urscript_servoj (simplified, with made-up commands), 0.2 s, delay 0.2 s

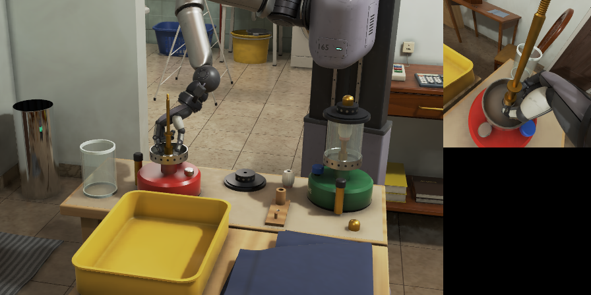R joints 119 49 23 111 37 51 -9, 531 -271 120, 46 28 -85, 35 -93 -12, 18, tips 13 18 104, 13 61 106, 6 36 62, -9 34 55. Torso joints 824. Base. Camera 1799 522 720, -83 -42 -37, -46 89 2
servoj([2.0733, 0.8594, 0.4087, 1.9351, 0.6543, 0.8898, -0.1507])
rq_move(198)
set_thumb([0.013, 0.018, 0.104])
set_index([0.013, 0.061, 0.106])
set_middle([0.006, 0.036, 0.062])
set_ring([-0.009, 0.034, 0.055])
set_torso([0.824])
set_base([0.000, 0.000, 0.0000])

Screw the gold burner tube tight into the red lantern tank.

servoj([2.1009, 0.8926, 0.3730, 1.9341, 0.5849, 0.7961, -0.2175])
rq_move(199)
set_thumb([0.012, 0.018, 0.104])
set_index([0.012, 0.060, 0.106])
set_ring([-0.009, 0.034, 0.054])
